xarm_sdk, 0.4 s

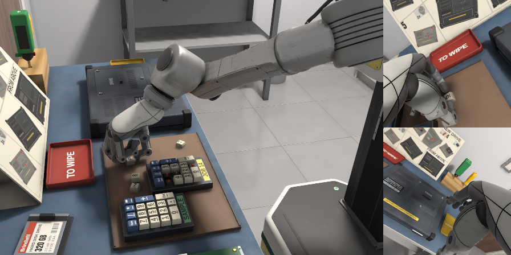R 563 -178 257, 0 0 -100, 100 0 0, 104, tips 9 -10 133, 25 112 135, 7 113 135, -11 113 131. L 776 213 17, 0 0 -100, -98 -19 0, 8, tips 17 -33 123, 18 -68 124, 7 -47 80, -11 -43 71. Camera 827 956 569, -21 -82 -54, -97 23 2
right.set_servo_cartesian([562.7, -178.5, 256.9, -179.9, 0.1, 90.0])
right.set_gripper_position(850)
right.move_thumb(8.8, -9.9, 133.1)
right.move_index(24.9, 112.2, 134.9)
right.move_middle(6.5, 112.7, 135.3)
right.move_ring(-11.4, 113.1, 131.3)
left.set_servo_cartesian([776.5, 212.9, 16.7, 180.0, 0.3, -78.9])
left.set_gripper_position(67)
left.move_thumb(16.7, -33.1, 122.7)
left.move_index(18.0, -68.2, 124.2)
left.move_middle(6.6, -46.7, 79.8)
left.move_ring(-10.6, -43.4, 70.9)

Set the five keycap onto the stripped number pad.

right.set_servo_cartesian([562.5, -178.6, 256.9, -179.8, 0.1, 90.0])
left.set_servo_cartesian([776.7, 212.7, 14.2, 180.0, 0.2, -78.9])
left.set_gripper_position(0)
left.move_thumb(17.9, -40.3, 122.3)
left.move_index(19.2, -61.1, 123.9)
left.move_middle(6.3, -46.6, 79.3)
left.move_ring(-10.6, -43.7, 70.5)
